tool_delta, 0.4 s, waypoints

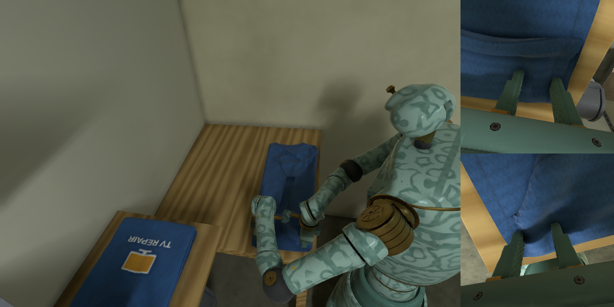R 171 1024 639, -6 99 8, 27 -6 96, 35. L 3 1025 666, -8 99 5, -26 3 -97, 35. Base. Camera 1042, -8 64 76, 99 12 0

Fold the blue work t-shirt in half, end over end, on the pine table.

R500505503499500500493 L500496504501500500493 B500500500
